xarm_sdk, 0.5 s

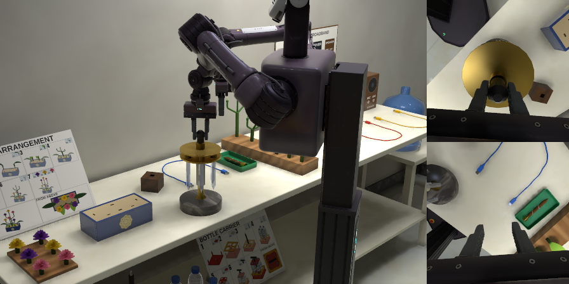R 410 -391 294, 0 0 -100, 34 -94 0, 46. L 401 -137 275, 0 0 -100, 97 25 0, 31. Base. Camera -281 1675 967, 31 -89 -35, -94 -33 0
right.set_servo_cartesian([409.9, -391.2, 294.4, -179.9, -0.1, 19.9])
right.set_gripper_position(357)
left.set_servo_cartesian([400.6, -137.2, 275.1, 180.0, 0.0, 104.4])
left.set_gripper_position(236)
base.move(0.0, 0.0, 0.0)

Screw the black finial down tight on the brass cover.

right.set_servo_cartesian([410.1, -391.2, 294.3, -180.0, -0.1, 19.9])
left.set_servo_cartesian([400.5, -136.8, 274.2, 180.0, 0.0, 41.6])
left.set_gripper_position(160)
base.move(0.0, 0.1, 0.0)
